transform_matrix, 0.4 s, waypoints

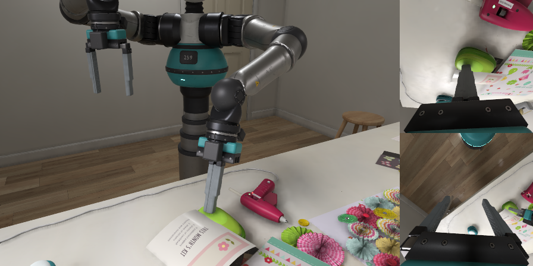R 457 -63 244, 0 0 -100, 0 100 0, 80. L 580 219 46, 34 -6 -94, 19 98 1, 0. Camera 1053 348 401, -89 -28 -37, -30 95 -1
right matrix: -1.000 0.001 0.002 0.457 0.001 1.000 0.001 -0.063 -0.002 0.001 -1.000 0.244; gripper: 0.080
left matrix: -0.920 0.188 0.345 0.580 0.178 0.982 -0.061 0.219 -0.350 0.005 -0.937 0.046; gripper: 0.000

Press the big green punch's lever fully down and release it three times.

right matrix: -1.000 0.001 0.000 0.458 0.001 1.000 0.001 -0.063 0.000 0.001 -1.000 0.243
left matrix: -0.923 0.189 0.335 0.580 0.180 0.982 -0.058 0.220 -0.340 0.006 -0.940 0.044
